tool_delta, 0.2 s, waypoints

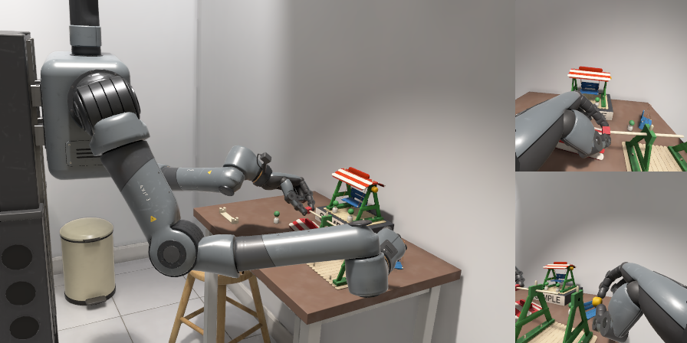R 283 473 996, -2 58 81, 75 -53 40, 3, tips 17 31 107, 25 56 109, 6 45 64, -14 43 56. L 155 469 1224, 55 72 -43, -69 9 -72, 2, tips 17 -33 123, 24 -57 125, 6 -45 63, -14 -43 56. Base. Camera 579, 1 29 96, 100 -5 0

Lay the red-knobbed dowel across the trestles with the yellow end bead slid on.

R500500500500500500497t502508496i499493496m500500500r500500500 L508504507500500500498t503487496i499511496m500500500r500500500 B500500500
